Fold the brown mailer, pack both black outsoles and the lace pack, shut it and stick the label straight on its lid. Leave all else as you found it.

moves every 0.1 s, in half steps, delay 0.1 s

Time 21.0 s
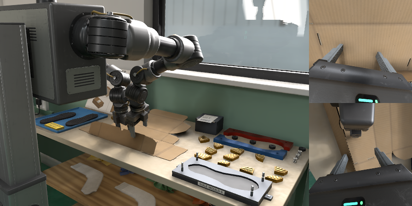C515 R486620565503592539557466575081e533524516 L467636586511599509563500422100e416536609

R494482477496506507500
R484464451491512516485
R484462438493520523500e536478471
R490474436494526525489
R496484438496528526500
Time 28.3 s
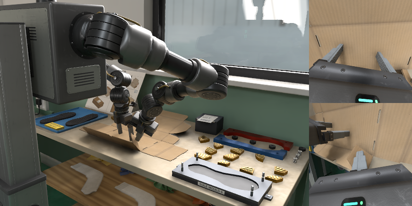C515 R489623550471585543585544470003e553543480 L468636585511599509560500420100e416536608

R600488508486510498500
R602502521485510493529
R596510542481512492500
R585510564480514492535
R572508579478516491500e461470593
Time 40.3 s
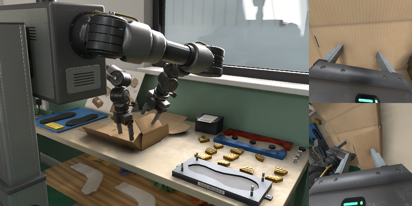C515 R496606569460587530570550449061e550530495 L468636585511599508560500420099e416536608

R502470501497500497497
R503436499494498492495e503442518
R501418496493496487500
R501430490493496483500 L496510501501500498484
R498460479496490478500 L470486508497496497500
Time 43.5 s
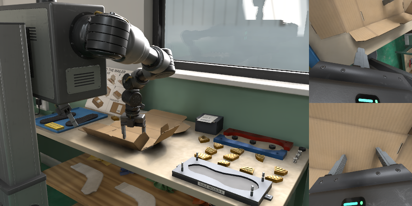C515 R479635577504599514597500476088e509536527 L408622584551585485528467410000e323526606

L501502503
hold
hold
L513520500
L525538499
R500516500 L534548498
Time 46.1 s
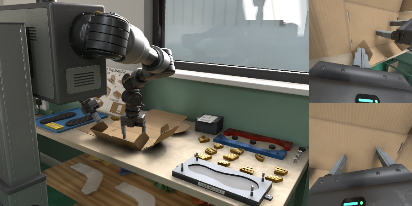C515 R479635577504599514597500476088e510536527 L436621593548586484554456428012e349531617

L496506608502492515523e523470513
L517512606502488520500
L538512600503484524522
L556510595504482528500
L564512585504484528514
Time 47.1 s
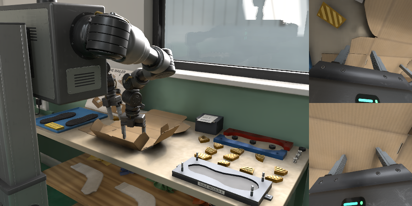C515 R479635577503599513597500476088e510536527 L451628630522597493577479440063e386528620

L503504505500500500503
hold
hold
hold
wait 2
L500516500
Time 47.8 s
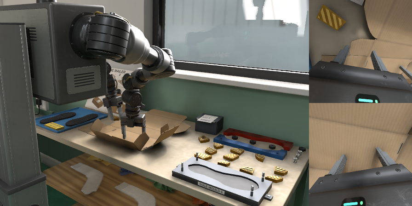C515 R479635577504599514597500476088e510536527 L451629631522597494577479440066e386528620

L500528500
L500530500
L502522501
L502514501
L504508499
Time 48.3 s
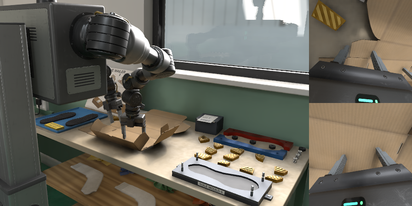C515 R479635577504599514597500476088e510536527 L451634630522597493577479440066e387532619

L507504498
L510500495
L509496497
L508490496
L509482497500500500500
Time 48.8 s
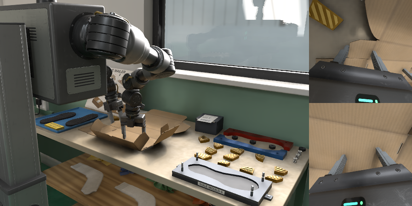C515 R479635577504599513597500476088e510536527 L452633630521597494578479441067e388532619

L513474493500500500497
L519466491
L525460487
R498516499500500500500 L531458482497500497500
L534462479495502494500
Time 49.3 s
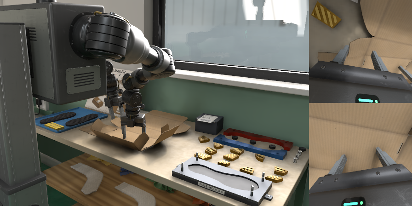C515 R479635577504599514597500475089e510536527 L455625628520598495578481441067e389527620

L534470477495502494500e512484502
L534476477495500494500e516486501
L534494477498500493500
L532512477500500492500
L532516477496502486500
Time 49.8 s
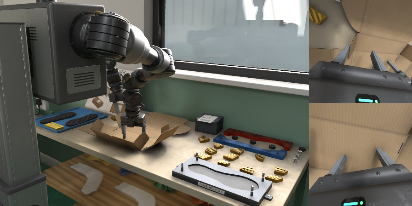C515 R479635577504599514597500475089e510536527 L463620622525596492576475440064e391526620

L534510477491502481500
L534510477490502478500
L533514475490504478500
L530522478489504480500
L526528483490502484500
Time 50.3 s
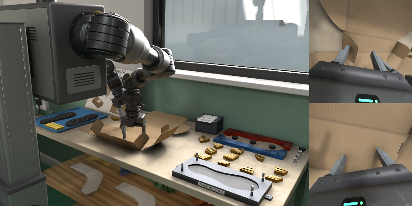C515 R479635577504599514597500475089e510536527 L471623615540590486570459441064e388533619

L521530488
L516526490497500497500
L508518494
L499504502
L481472515502500507500e490468512
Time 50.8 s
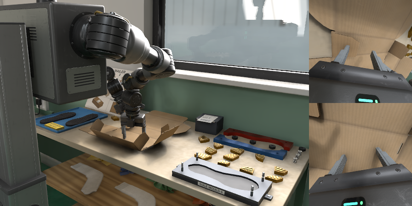C515 R479635577504599514597500475089e509536527 L475628612545588482567454442064e390537617

L460440527504498514500e479438521
L433430534506496521500
L409444530507498525500
L391470521506498527500
L381494511506498527500
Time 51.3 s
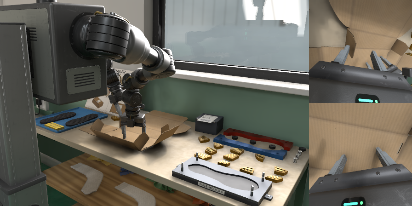C515 R479635577504599514597500475089e510536527 L460615618532594487574467441064e381523622

L375514505505498525500e444480506
L378524508506500523497
L379534511506500521500
L388544511507500519496
L409556511505500516500
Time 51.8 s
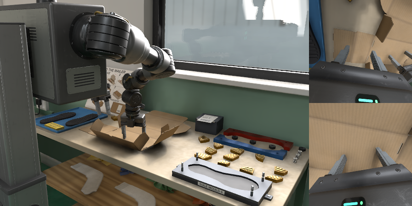C515 R479635577504599514597500475089e510536527 L429620620514599493579485441060e366522622

L434560509503500511500
L460548507502500507500
L480526504
L495510503
hold
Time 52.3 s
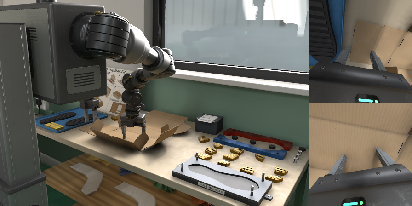C515 R479635577504599514597500475089e510536527 L417630621507600495580492440060e362526621

hold
hold
L505514506
L506524506500502500500
L505526506
L503520503
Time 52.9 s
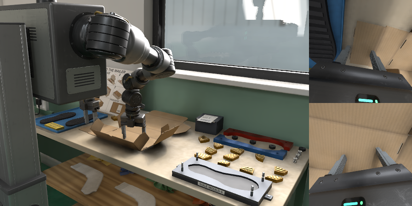C515 R479635577504599514597500475089e510536527 L417633622507600495580492440060e364528621

L501514503
L502510501
L508506496e512498502
L515502492
L516496490
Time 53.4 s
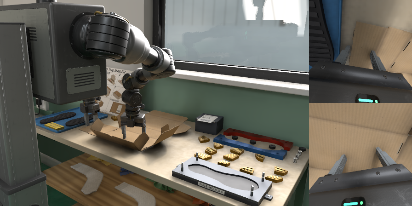C515 R479635577504599514597500475089e510536527 L418636621507600496579492440060e366529621

L510490495
L511480493498500499500
L513472492
L518464489
L521460486495500496500
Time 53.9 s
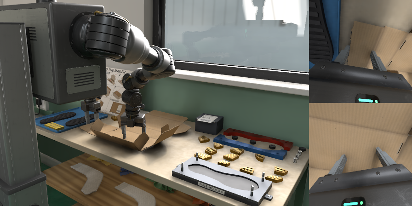C515 R479635577504599513597500475089e510536527 L419631621505600497580494440062e366526621

L526458483
L532460478494500494500
L535464475492502491500
L532472478492502487500
L499494504484500478500
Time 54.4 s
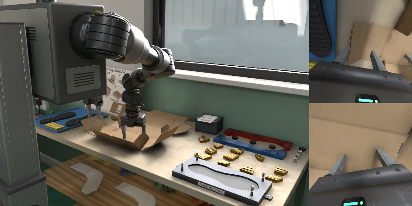C515 R479635577504599514597500475089e510536527 L424621617508599494579490440062e365522622

L461514532477500472500
L444536545473500466500e404520479
L455546538473500465500e429524478
L483548516473500465500e460534481
L507540498477500468500e483538486
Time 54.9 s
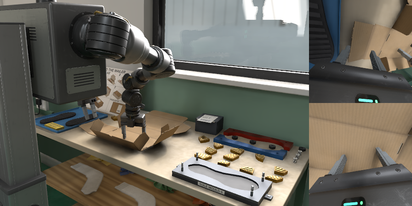C515 R479635577504599514597500475089e510536527 L416627623532591475573459445060e349527618

L524524484486500479500
L529508480495500490500
L529484482
L526468483
L529462480500500500500
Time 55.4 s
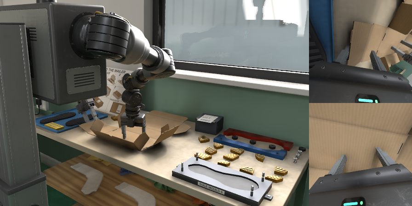C515 R479635577504599514597500475089e510536527 L421628619543584468567446449061e348530617

L530464478501500504500
L534462477503500505500
L537458476505500506500
L539452475503500505500
L543450469e520478508
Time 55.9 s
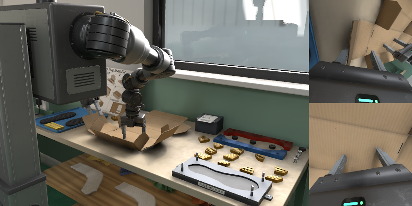C515 R479635577504599514597500475089e510536527 L429618613541586470569450448061e350525619

L551452465e528476511
L556460461e534484511
L560470456
L564478455
L562490454
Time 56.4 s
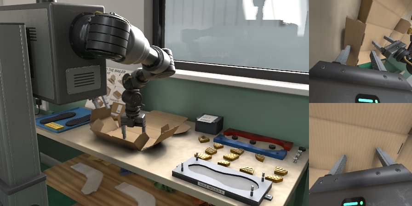C515 R479635577504599514597500475089e510536527 L442607603540587470569450448060e359522621

L559498460
L537502474
hold
hold
hold
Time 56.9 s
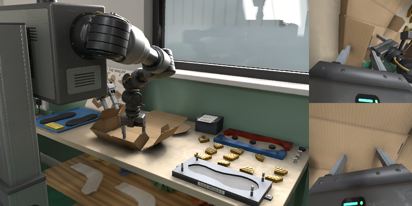C515 R479635577504599514597500475089e510536527 L451606596540587470569450448060e366524622

hold
hold
L502504501
hold
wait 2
L501458504505500506496
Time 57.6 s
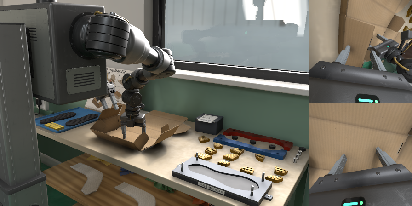C515 R479635577504599514597500475089e510536527 L451606596540587470569450448060e366524622

L501418504507502511500e514440509
L503414509512512510500e526430510
Re494504500 L502448513512524508507
L505484518513532506500
L506506523511536504513
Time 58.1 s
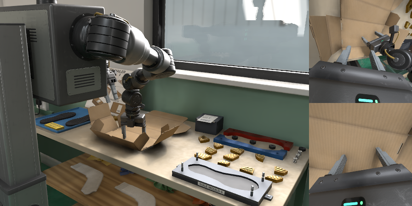C515 R479635577504599514597500475089e509536527 L451592599530592474564460434064e372511623

L504520520511540504500
L506520523512540502505
L506520521512540502500
L506520523512540502504
L506520523512540502500
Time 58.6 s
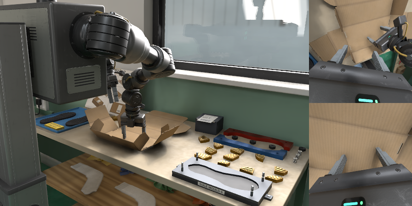C515 R479635577504599514597500475089e509536527 L452597603519595475537469412078e381510623

L506520523512538502505
L506520523512538502500
L506520523512538502505
L506520523512540502500
L506520523512540502505
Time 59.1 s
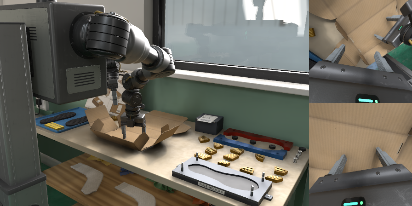C515 R479635577504599514597500475089e509536527 L453601609510597480505479402088e390509622

L506520523512538502500
L507520523512538502505
L507520525512538502500
L507518525512540502505e534490492
L507520523512540502500
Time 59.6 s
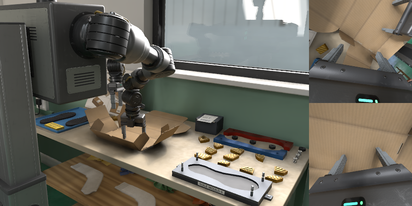C515 R479635577504599514597500475089e509536527 L455606614503599487471489405103e399508620

L507520523514538502505
L507522523512538502500
L506530523512538502500
L505550518508528500500
L503568511506518502500
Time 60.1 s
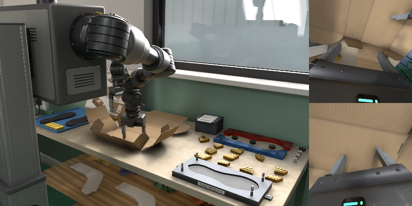C515 R479635577504599514597500475089e510536527 L456613619499600497443497418108e406510618

L496556499
L489530488
L483498480500500500500
L480482475495500503500e486482506
L476476470489500507500e492476504
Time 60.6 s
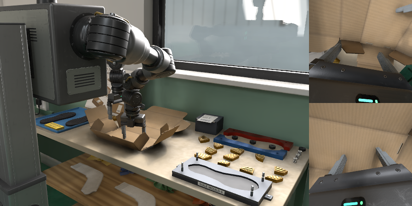C515 R479635577504599514597500475089e510536527 L454618616499600498440498420109e405513618

L473476466486500510500
L471482464488500511500
L471488464491500508500
L469496463492500504500
L469502463
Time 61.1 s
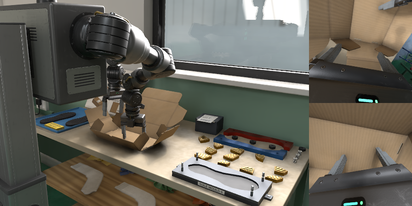C515 R479635577504599514597500475089e509536527 L448614608494599492440489421109e402510619

L468506463494500505500
L470508461491500508500
L471512464486500510500
L475514467486500510500
L480520477499500502500
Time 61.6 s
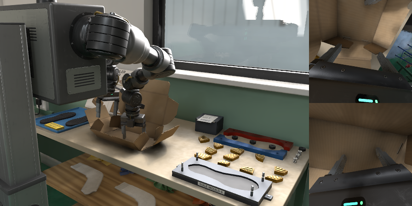C515 R479635577504599514597500475089e509536527 L441614599490599486440483421108e399511620

L489524488511500491500
L497522497
L501516503
L503516505e511500497
Le507502498
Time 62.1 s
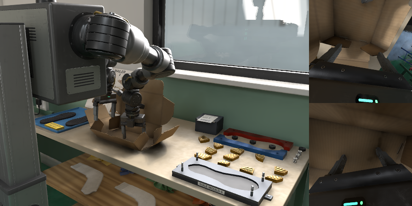C515 R479635577504599514597500475089e509536527 L440616598494600492440490421107e398512620

hold
hold
hold
L505518506497500503489
L508520509495500503475
L511522512495500503500
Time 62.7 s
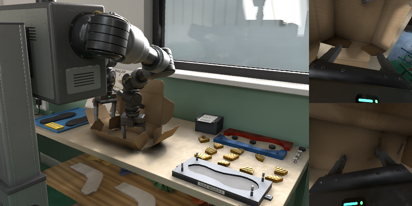C515 R479635577504599514597500475089e509536527 L441616598493599492440490421096e399512620

L510524509497500501477
L510524509503500499500
R501508498500500500496 L510524509506500495486
R504472493499504502500 L510526509509500492500
R509430486499510504491 L508524507511498491493
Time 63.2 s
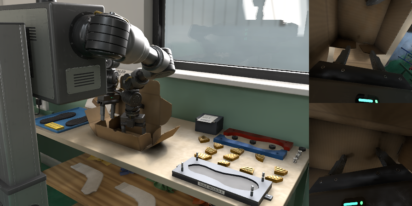C515 R479635577504599514597500475087e511535527 L444618601494600493440491421051e400513619

R518396483500514506500e557432491 L506524506511498491500
R524392476500514508496 L504522501509500492500
R538400472502514513500
R549410471504514520496 L500522500
R560412468507516525500
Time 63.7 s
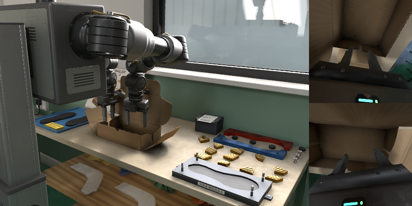C515 R485611571498599516593508465072e530520519 L445619602500600501439501421043e399513620

R564418463506514527492e603460412
R571434459507514525500e598470401
R579454455507512525490e594486385
R588482452507512523500e584510377
R595504450507510523491e573518374
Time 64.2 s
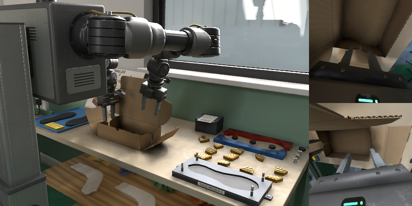C515 R502594560479595524584530455054e554515493 L445619602501600501439501421043e399514620

R595516450508508521500e557526377
R595520450507508519490e544524384
R595520452507508519500e534522391
R592526453509506519492e524520401
R588538452509504519500
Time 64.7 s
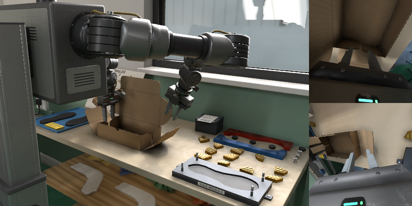C515 R526598547465588532574547452028e564521465 L445619602500600501439501421043e399513620

R579552453509504518495
R567570458510502516500
R554580467508500513500
R528590484507500511500
R504588501506500508500
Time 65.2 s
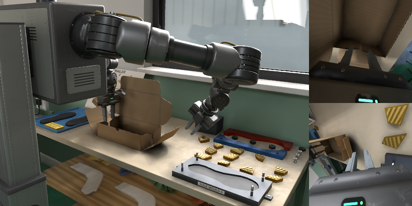C515 R543613536454579540566561455021e564532453 L445619602500600501439501421043e399513620

R493564510505500506500
R495536509
hold
hold
hold
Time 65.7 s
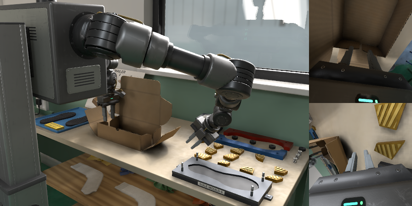C515 R542624536451576542564564457021e562538455 L445619602500600501439501421043e399513620

hold
R471504527499502502503e497502516
R443504547499502502517
R433496555
R442482547498500499531
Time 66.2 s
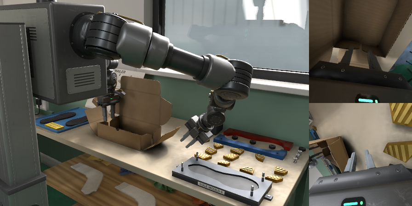C515 R533624543451576542563565457038e561539460 L445619602500600501439501420043e399513620

R447464542
R447452542500500500516
R444454545
R441464549
R435478553e489494549
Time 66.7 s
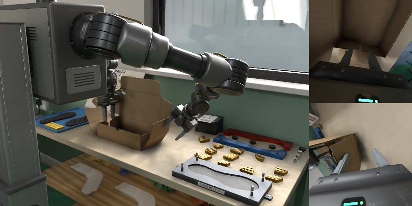C515 R519614553451576542563564456068e560538467 L445619602501600501439501421043e399513620

R433492555e483502555
R438504550497500497500
R449514543494500492500
R457518537492500487500
R463522531486500483496
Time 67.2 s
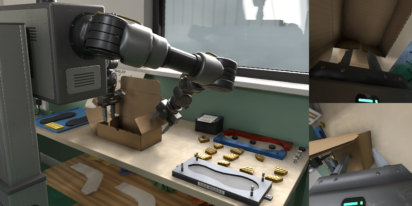C515 R505615564455580540566560454068e554539481 L445619602501600501439501421043e399514620

R468522528482500478500
R476522522479502473488
R487520515478502468500
R498520508479502466492
R505522506480504462500
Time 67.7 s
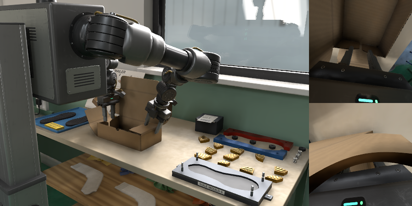C515 R500619568476594526576534445049e545534500 L445619602501600501439501421043e399514620

R504526508483504461491e444478573
R508532509487504460500
R507536511493504460500
R509542511507504464500
R511542512518504468500
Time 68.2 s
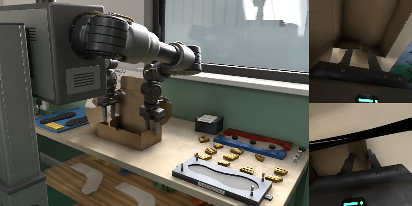C515 R502625569510598519580503441042e531532515 L445619602501600501439501420043e399514620

R511542512527502473497e489552488
R511538512529502475485e498564474
R510526507522500484500e504552472
R505514506513500493486e505534478
R506506500e510520482
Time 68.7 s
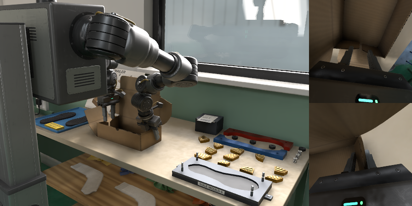C515 R505631570528589536580500440021e531543510 L445619601500600501439501421043e399514620

R506500502e509514484
R506496500e509512486
R509496499e509510486
Re504514487
R508508500
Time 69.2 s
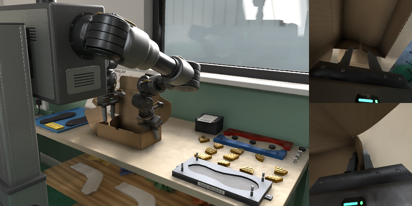C515 R505630569527589537580501440017e533546507 L445619602501600501439501420043e399514620

R508516500e500520487
R509522499e498524485
Re499518489
R507516498498500499492
hold
